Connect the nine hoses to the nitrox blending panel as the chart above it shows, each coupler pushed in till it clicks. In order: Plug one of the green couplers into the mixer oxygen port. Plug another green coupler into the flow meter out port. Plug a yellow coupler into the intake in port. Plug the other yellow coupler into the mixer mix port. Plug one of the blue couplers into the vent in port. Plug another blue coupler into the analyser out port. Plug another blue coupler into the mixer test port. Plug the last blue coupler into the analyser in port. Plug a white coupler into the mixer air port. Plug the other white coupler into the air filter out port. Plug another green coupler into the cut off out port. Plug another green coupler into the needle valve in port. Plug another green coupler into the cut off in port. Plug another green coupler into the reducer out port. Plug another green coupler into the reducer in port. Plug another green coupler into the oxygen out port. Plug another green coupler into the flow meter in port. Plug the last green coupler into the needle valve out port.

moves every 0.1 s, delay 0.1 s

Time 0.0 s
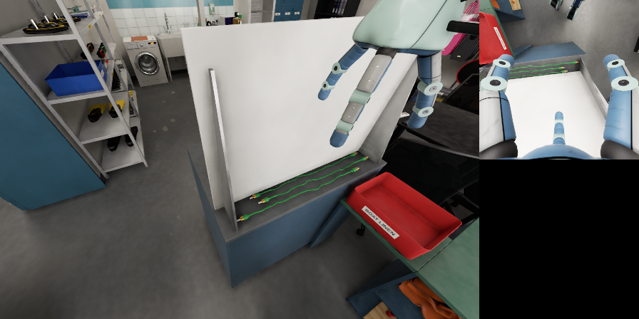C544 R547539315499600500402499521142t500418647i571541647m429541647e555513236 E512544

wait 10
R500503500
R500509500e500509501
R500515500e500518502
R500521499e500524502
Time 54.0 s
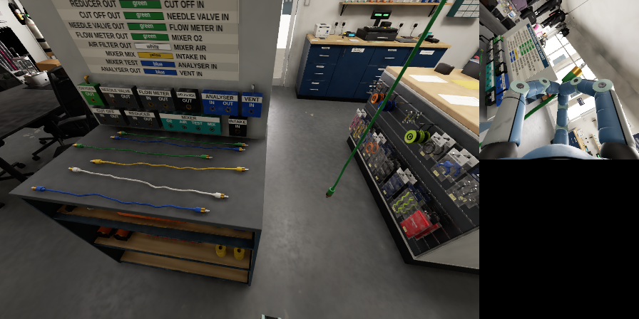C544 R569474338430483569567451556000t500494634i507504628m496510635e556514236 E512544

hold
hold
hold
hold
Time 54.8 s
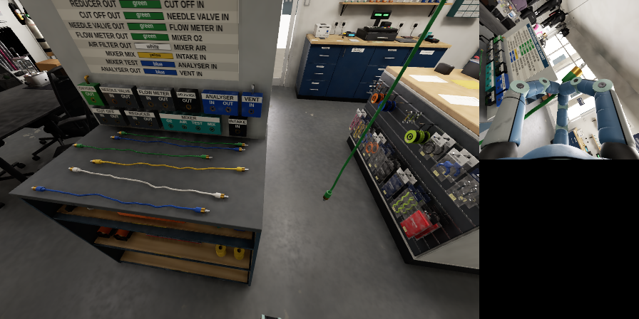C544 R569474338430483569567451556000t500494634i507504628m496510635e556514236 E512544

hold
hold
hold
hold
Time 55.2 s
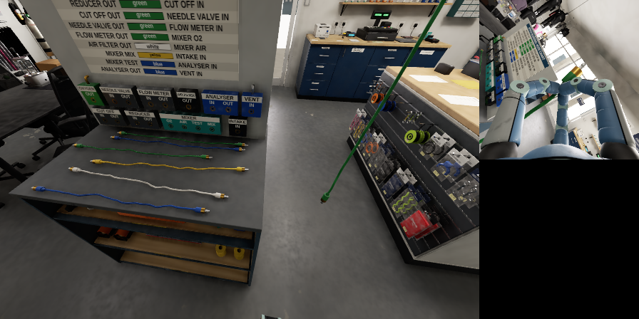C544 R569474338430483569567451556000t500494634i507504628m496510635e556514236 E512544

hold
hold
hold
hold
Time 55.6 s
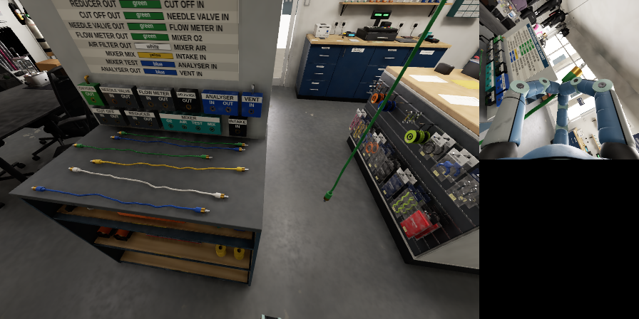C544 R569474338430483569567451556000t500494634i507504628m496510635e556514236 E512544

hold
hold
hold
hold
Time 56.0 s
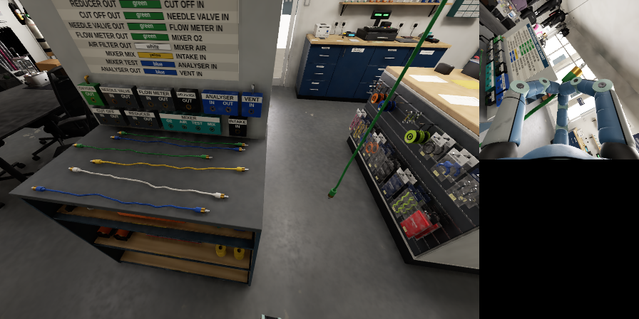C544 R569474338430483569567451556000t500494634i507504628m497510635e556514236 E512544

hold
hold
hold
hold
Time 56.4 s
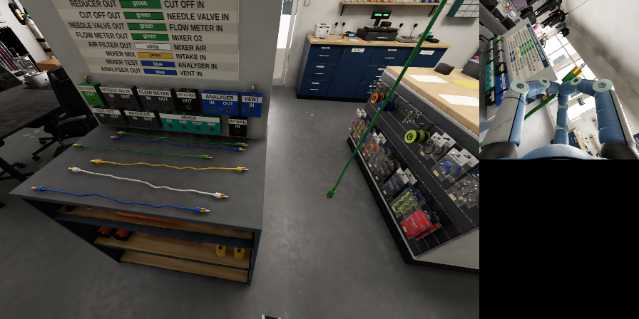C544 R569474338430483569567451556000t500494634i507504628m497510635e556514236 E512544

hold
hold
hold
hold
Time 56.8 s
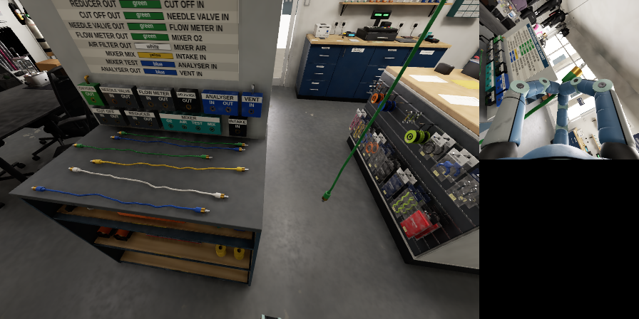C544 R569474338430483569567451556000t500494634i507504628m496510635e556514236 E512544

hold
hold
hold
hold
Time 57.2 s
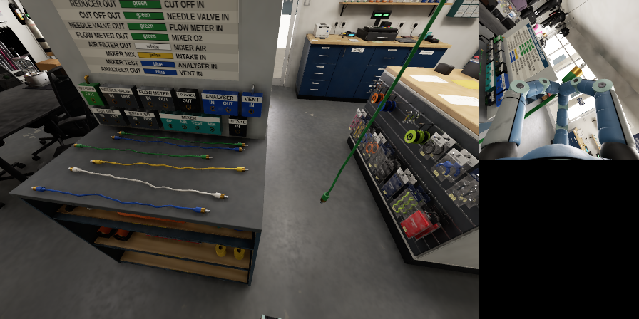C544 R569474338430483569567451556000t500494634i507504628m497510635e556514236 E512544

hold
hold
hold
hold
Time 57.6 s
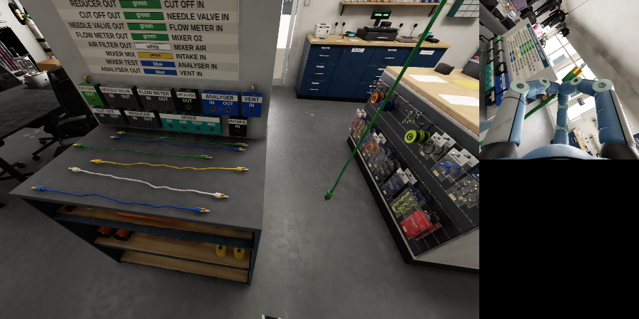C544 R569474338430483569567451556000t500494634i507504628m497510634e556514236 E512544

hold
hold
hold
hold
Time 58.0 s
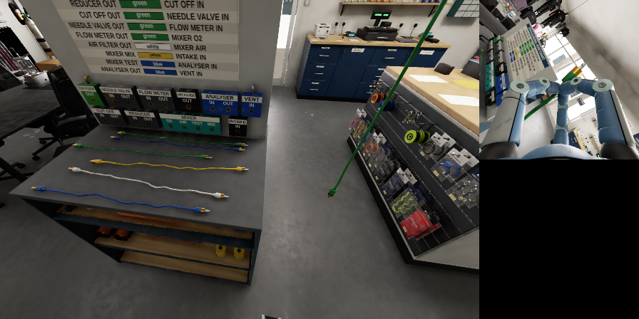C544 R569474338430483569567451556000t500494634i507504628m497510634e556514236 E512544

hold
hold
hold
hold
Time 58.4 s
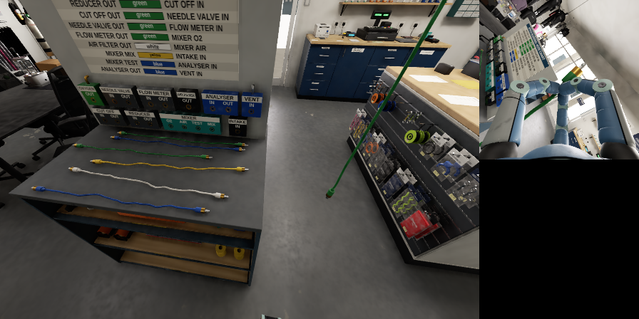C544 R569474338430483569567451556000t500494634i507504628m497510634e556514236 E512544

hold
hold
hold
hold
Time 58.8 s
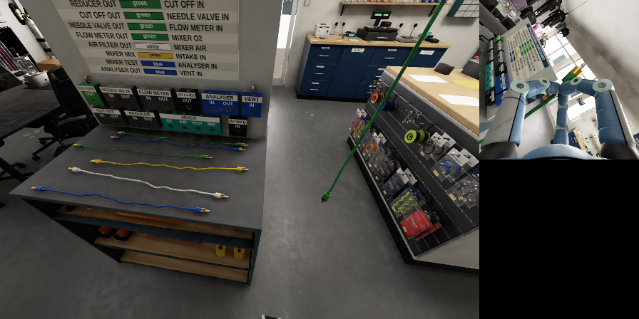C544 R569474338430483569567451556000t500494634i507504628m497510634e556514236 E512544

hold
hold
hold
hold
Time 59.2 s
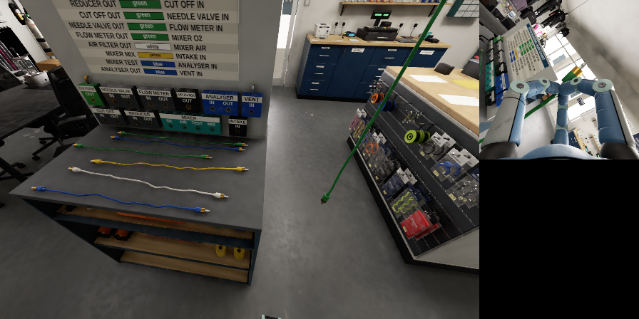C544 R569474338430483569567451556000t500494634i507504628m497510634e556514236 E512544

hold
hold
hold
hold
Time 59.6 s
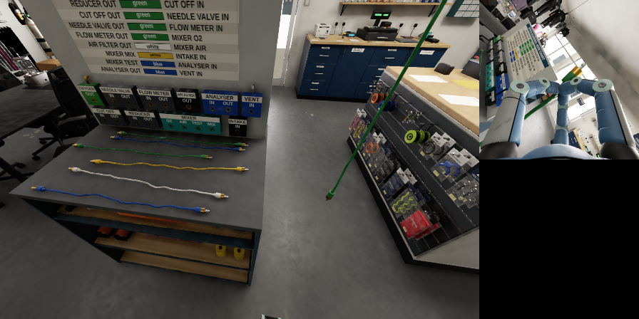C544 R569474338430483569567451556000t500494634i507504628m497510634e556514236 E512544

hold
hold
hold
hold
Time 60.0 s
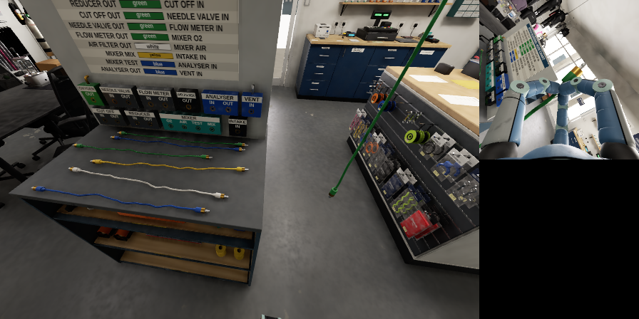C544 R569474338430483569567451556000t500494634i507504628m497510634e556514236 E512544

hold
hold
hold
hold
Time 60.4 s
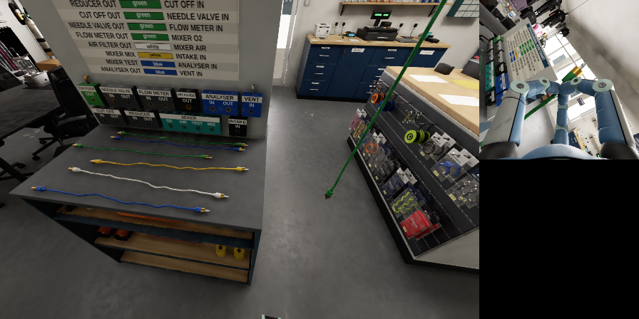C544 R569474338430483569567451556000t500494634i507504628m497510634e556514236 E512544

hold
hold
hold
hold
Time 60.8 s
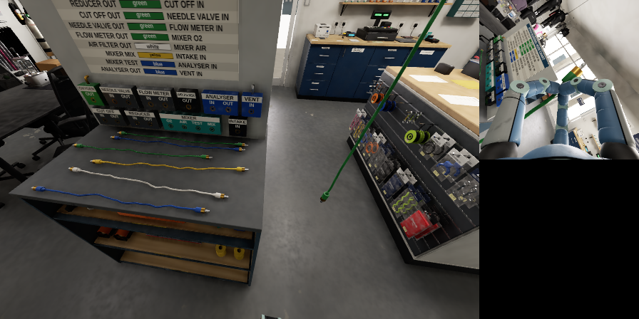C544 R569474338430483569567451556000t500494634i507504628m497510634e556514236 E512544

hold
hold
hold
hold
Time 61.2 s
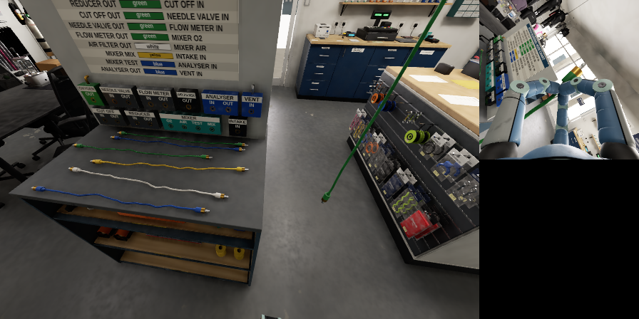C544 R569474338430483569567451556000t500494634i507504628m497510634e556514236 E512544

hold
hold
hold
hold
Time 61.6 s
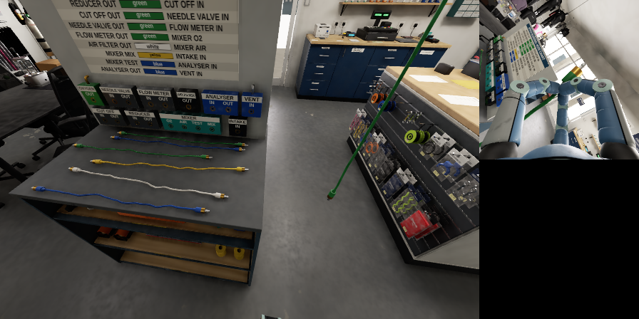C544 R569474338430483569567451556000t500494634i507504628m497510634e556514236 E512544

hold
hold
hold
hold
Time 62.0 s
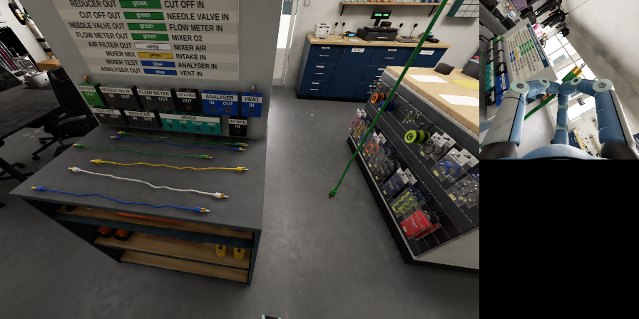C544 R569474338430483569567451556000t500494634i507504628m497510634e556514236 E512544

hold
hold
hold
hold
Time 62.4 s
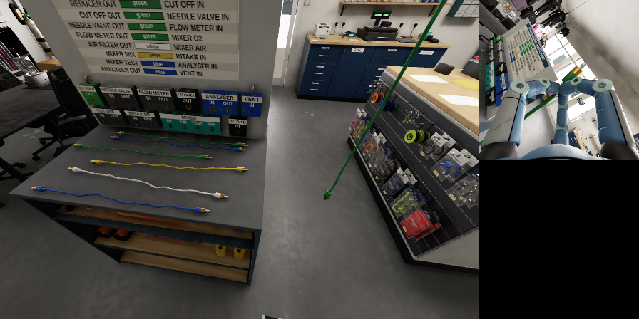C544 R569474338430483569567451556000t500494634i507504628m497510634e556514236 E512544

hold
hold
hold
hold
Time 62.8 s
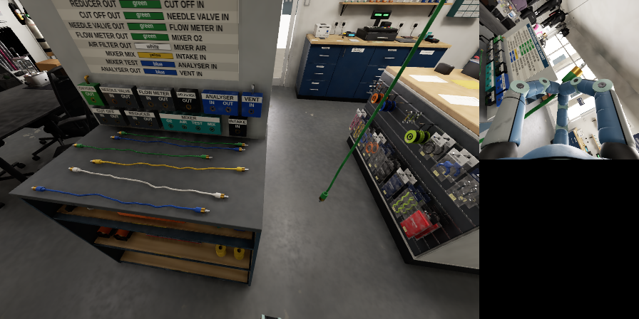C544 R569474338430483569567451556000t500494634i507504628m497510634e556514236 E512544

hold
hold
hold
hold
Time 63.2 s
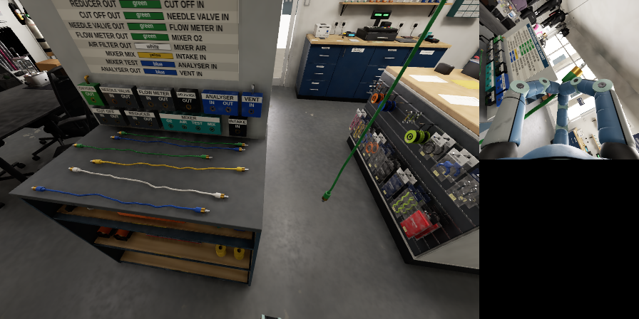C544 R569474338430483569567451556000t500494634i507504628m497510634e556514236 E512544

hold
hold
hold
hold
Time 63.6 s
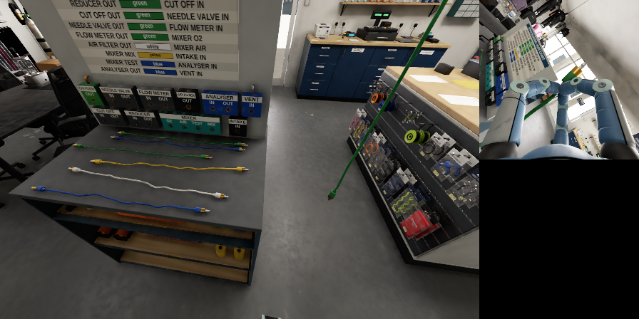C544 R569474338430483569567451556000t500494634i507504628m497510634e556514236 E512544

hold
hold
hold
hold
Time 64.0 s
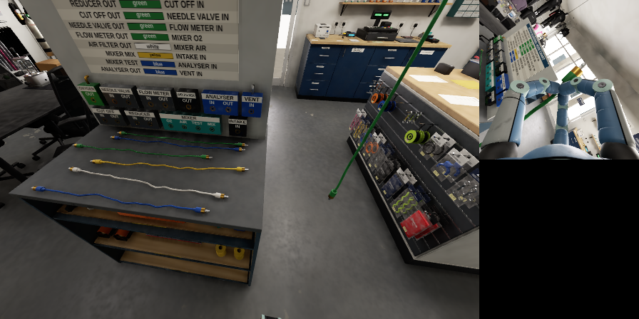C544 R569474338430483569567451556000t500494634i507504628m497510634e556514236 E512544

B500502500
B500505500
B500507500
B499509501
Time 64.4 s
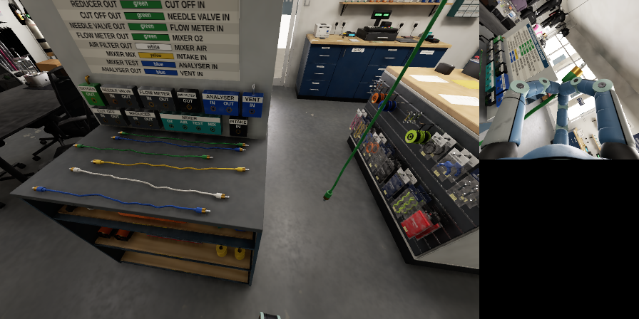C544 R569474338430483569567451556000t500494634i507504628m497510634e556514236 E512544

B499511501
B499513501
B499515500
B499517500
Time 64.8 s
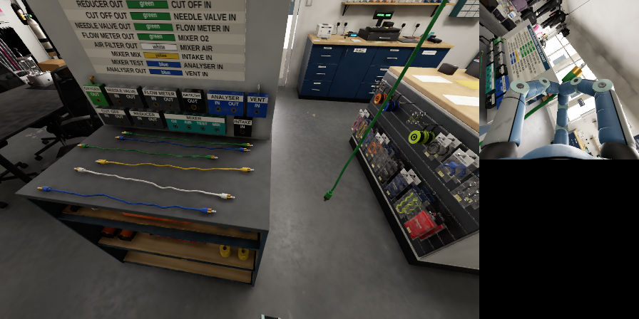C544 R569474338430483569567451556000t500494634i507504628m497510634e556514236 E512544

B499519501
B499520501
B499522501
B499524501
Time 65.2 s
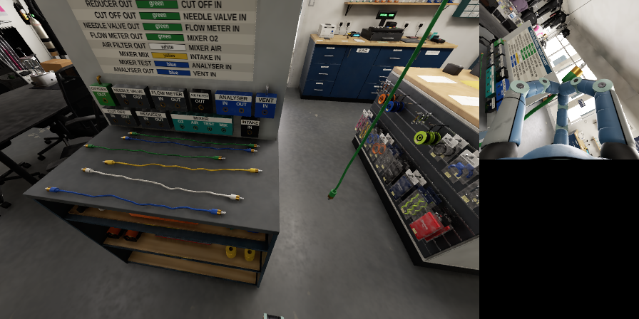C544 R569474338430483569567451556000t500494634i507504628m497510634e557514236 E512544

B499526501
B498528501
B498529501
B498530502
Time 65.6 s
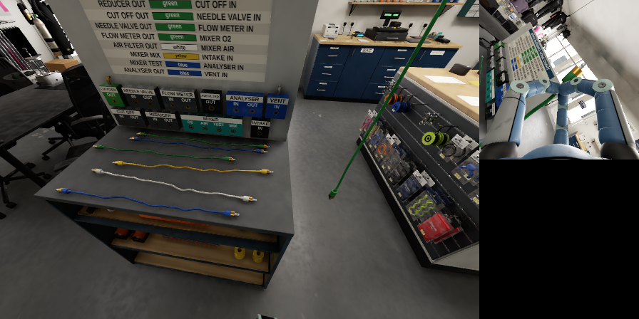C544 R569474338429483569567451556000t500494634i507504628m497510634e557514236 E512544

B498532502
B498533501
B498534501
B498536502
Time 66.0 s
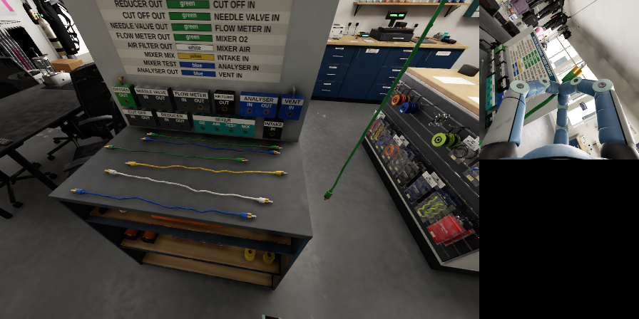C544 R569474338430483569567451556000t500494634i507504628m497510634e556514236 E512544

B498536502
B498537501
B498538501
B498539502
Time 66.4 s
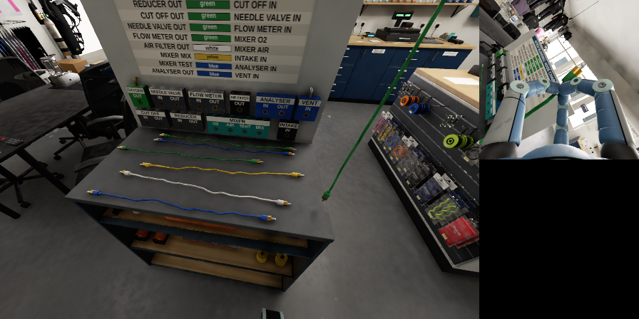C544 R569474338430483569567451556000t500494634i507504628m497510634e558514236 E512544

B498539502
B498540502
B498541502
B497541502
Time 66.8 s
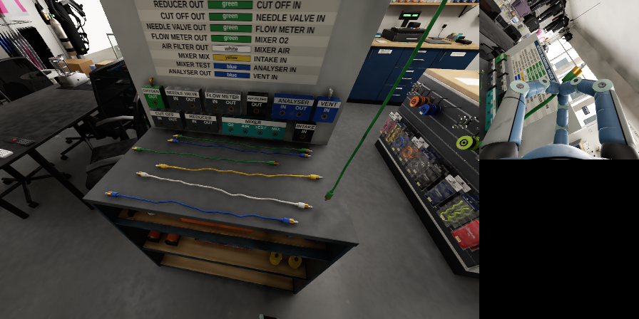C544 R569474338430483569567451556000t500494634i507504628m497510634e558514236 E512544

B497541502
B498541502
B498541502
B498541501
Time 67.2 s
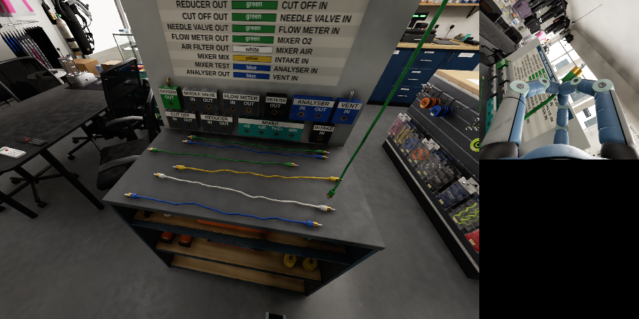C544 R569474338430483569567451556000t500494634i507504628m497510634e556514236 E512544

B498541501
B497539502
B497539502
B498539502
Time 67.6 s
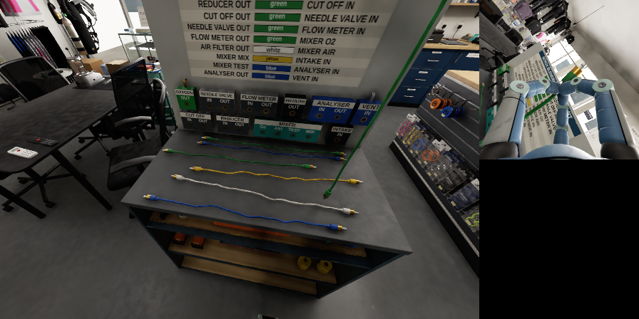C544 R569474338430483569567451556000t500494634i507504628m497510634e556514236 E512544

B498538502
B498537502
B498537501
B498536501
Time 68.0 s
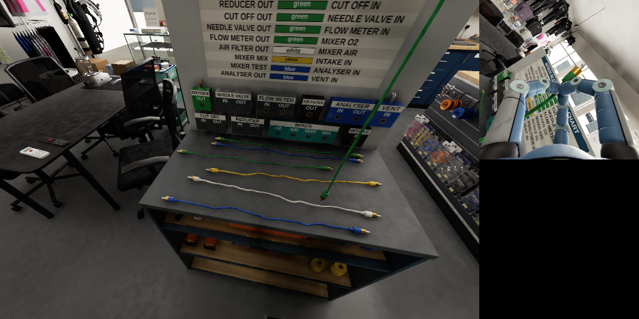C544 R569474338430483569567451556000t500494634i507504628m497510634e556514236 E512544

B498534501
B498533502
B498532502
B498531501
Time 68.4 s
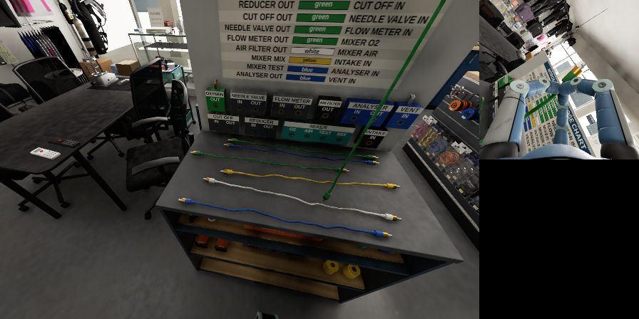C544 R569474338430483569567451556000t500494634i507504628m497510634e558514236 E512544

B498529501
B499527501
B499526501
B499524501
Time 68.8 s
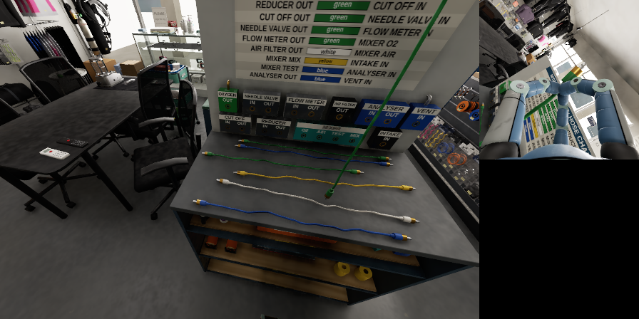C544 R569474338430483569567451556000t500494634i507504628m497510634e556514236 E512544

B499522501
B499521501
B498519501
B499517501
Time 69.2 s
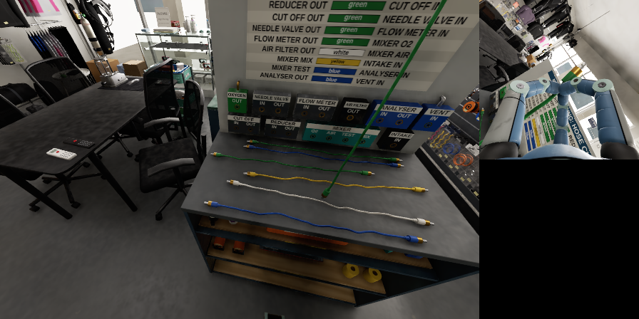C544 R569474338430483569567451556000t500494634i507504628m497510634e557514236 E512544

B499516501
B499514501
B499511500
B500509500
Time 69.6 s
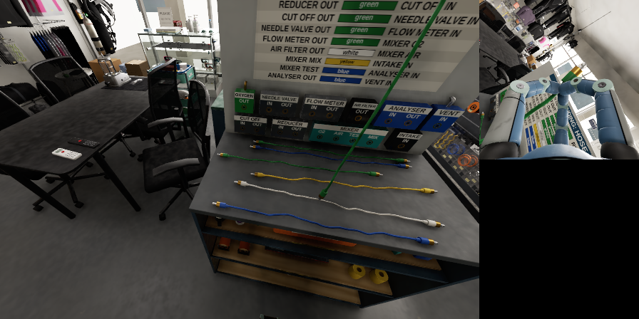C544 R569474338430483569567451556000t500494634i507504628m497510634e557514236 E512544

B500507500
B500505500
B500503500
hold
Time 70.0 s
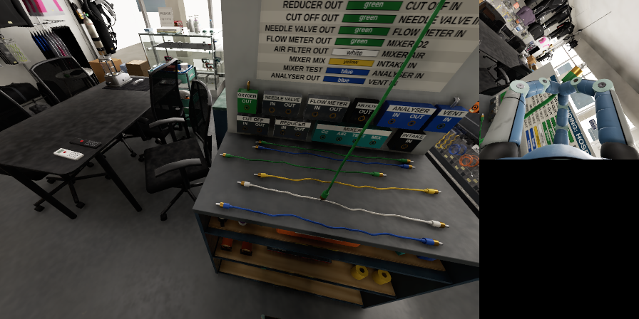C544 R569474338430483569567451556000t500494634i507504628m497510634e557514236 E512544

hold
hold
hold
E499500
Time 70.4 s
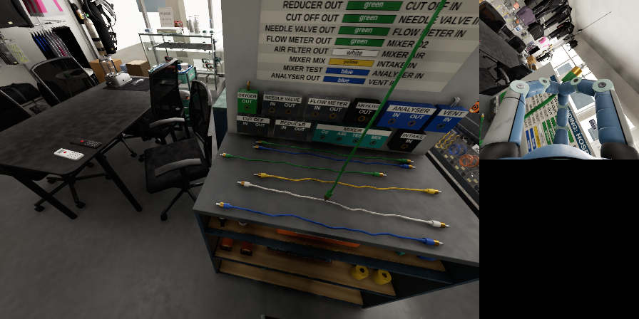C544 R569474338430483569567451556000t500494634i507504628m497510634e556514236 E512544

E486494
E459482
E427469
E406461
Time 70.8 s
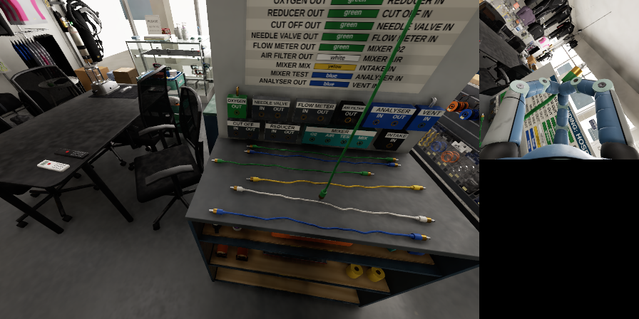C541 R554475346421483558558451565000t500494634i507504628m497510634e555515243 E504540

E405460
E425469
hold
hold
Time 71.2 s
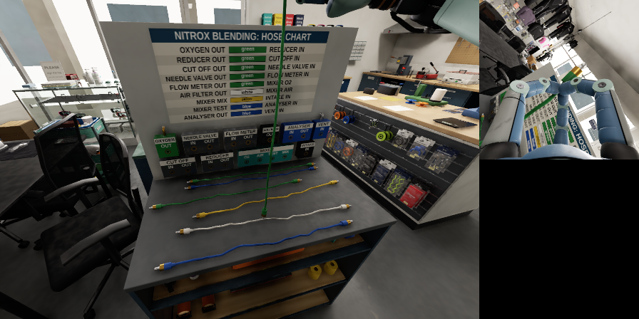C532 R512478357406483528533451580000t500494634i507504628m497510634e548518261 E484532

hold
hold
hold
hold
